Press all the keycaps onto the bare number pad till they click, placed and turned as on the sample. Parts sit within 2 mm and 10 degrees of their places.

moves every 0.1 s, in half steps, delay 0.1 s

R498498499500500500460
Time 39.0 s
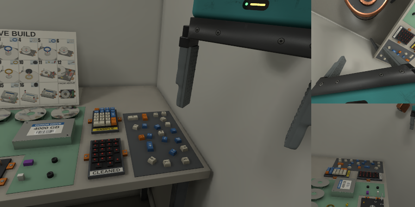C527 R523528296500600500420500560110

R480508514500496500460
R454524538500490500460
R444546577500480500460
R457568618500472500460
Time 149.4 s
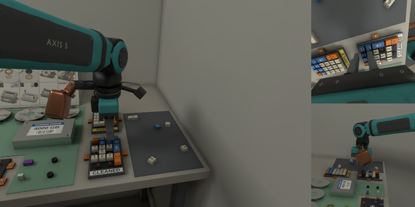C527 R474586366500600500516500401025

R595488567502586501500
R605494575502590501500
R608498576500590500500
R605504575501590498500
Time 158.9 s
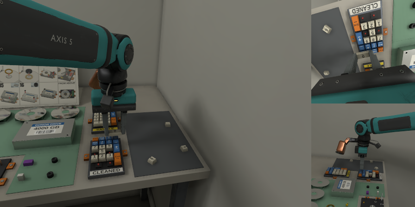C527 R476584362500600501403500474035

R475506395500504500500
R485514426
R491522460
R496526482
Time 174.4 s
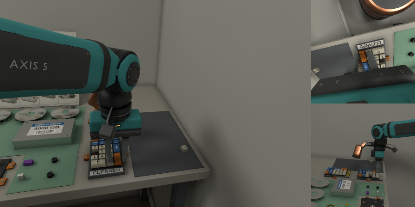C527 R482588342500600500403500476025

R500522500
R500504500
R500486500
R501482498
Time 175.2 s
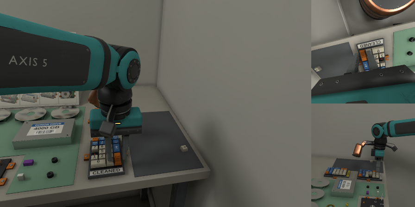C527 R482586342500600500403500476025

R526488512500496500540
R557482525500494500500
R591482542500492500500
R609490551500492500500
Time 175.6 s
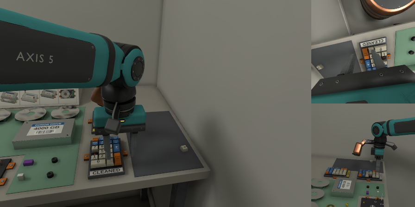C527 R484585343500600500403500475049

R620496555500492500500
R624500556501492498500
R619506552501492498500
R610514549501492498500
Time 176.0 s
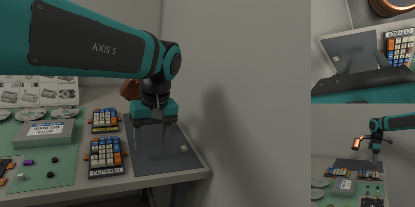C527 R505584354499600500405499470065

R584526537501492498500
R559534526501494498500
R529536513
R513534505501498498500
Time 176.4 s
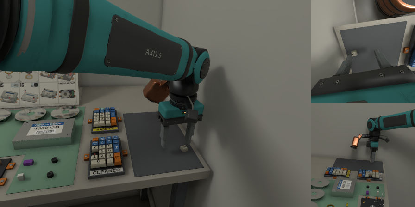C527 R522588361500600500406500466065

R502528501
R498518499
R498508499500500500500
hold
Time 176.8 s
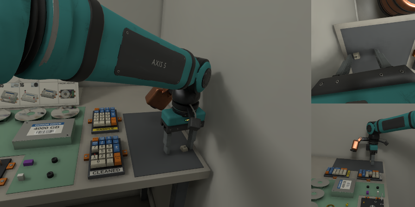C527 R523594362500600500406500465065

hold
hold
R499496497500500500460
R499498497500500500460
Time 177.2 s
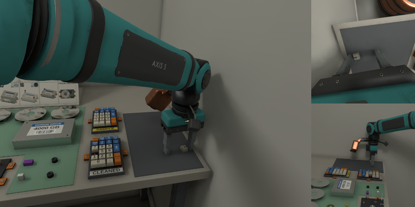C527 R523594362500600500406500465065

R499498497500500500460
R499498497500500500460
hold
hold
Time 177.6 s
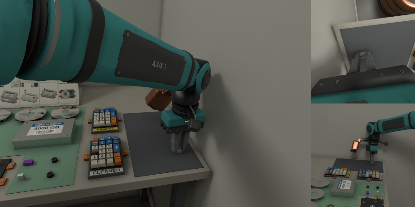C527 R523594362500600500406500465017

R500494500
R500480500
R494464498500496500500
R469448491500474500500
R438442484500450500500
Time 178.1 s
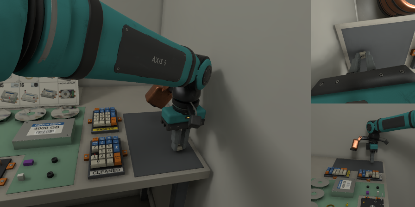C527 R523591362500600500407500463017

R402454477500428500500
R377474470500418500500
R365492467500414500500
R361498466500412500500
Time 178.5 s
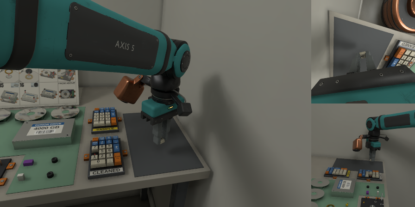C527 R506584358501600500430501429017

R361500466499412502500
R361500466499412502500
R368500466499412502500
R379500470499414502500
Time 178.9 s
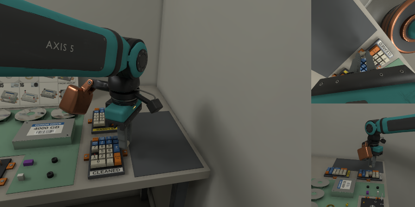C527 R485584353501600500469501405017

R405506476499424502500
R433514484499438502500
R463518491499460502500
R484520496
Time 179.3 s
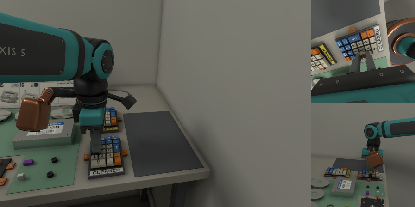C527 R468585349501600501516500401017

R494516498
hold
R499504497
R501500498
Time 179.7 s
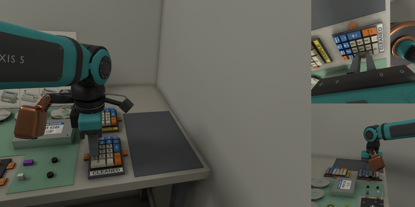C527 R466588348500600500524500403017

hold
hold
R501500498500500500510
R501500498501500498508
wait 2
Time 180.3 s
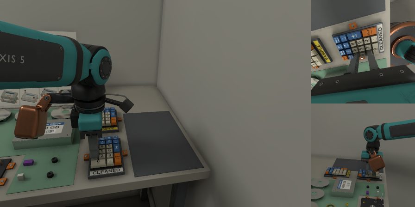C527 R466588348500600500524500403025

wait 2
R499492497
R500486496500500500500
R503484480496500500500
R507490464492500499500
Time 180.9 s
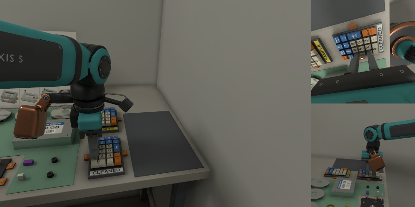C527 R466588348500600500524500403025

R508502467
R503514480
R501524492498500499500
R499528497
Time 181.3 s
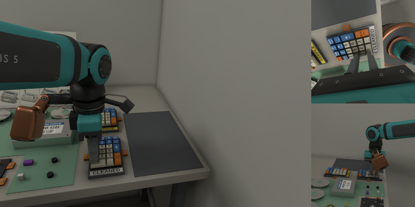C527 R467588344501600497524497403025

R499524497
R499520497
R498504499502500501500
R498486499504500501500
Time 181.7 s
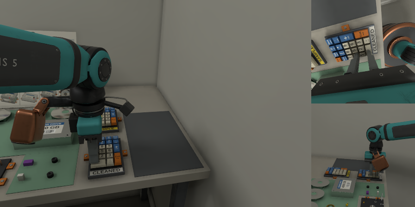C527 R467588344501600498524498403025

R498482499506500502500
R498482499
hold
hold
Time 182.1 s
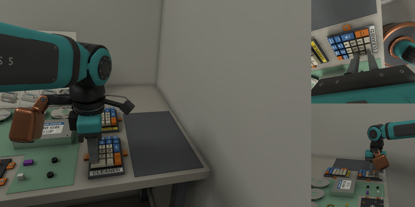C527 R467586344500600500524500403025

hold
R499472497500500500540
R498442495500500500540
R492408486501500498540
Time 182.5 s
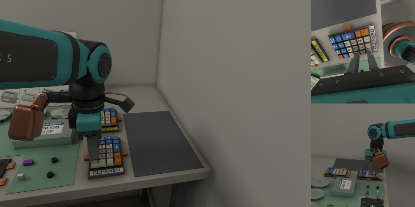C527 R467584344500600500524500403035

R485388477501500498540
R478380468500500500540
R474388465500500500525
R480424473
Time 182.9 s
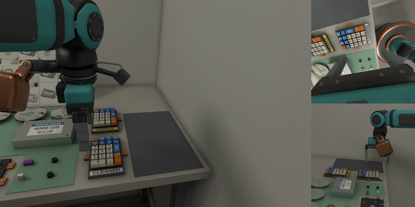C527 R464566340500600501524501403110

R488460485
hold
hold
hold
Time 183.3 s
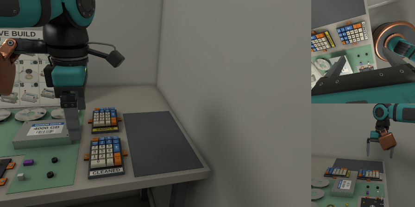C527 R463559338500600501524500403110

hold
hold
hold
hold
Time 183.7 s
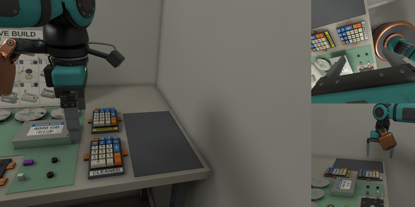C527 R462559338500600500524500403110

hold
hold
hold
hold
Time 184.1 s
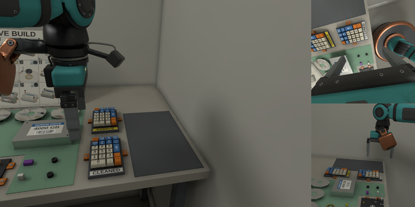C527 R462559338500600500524500403110

done
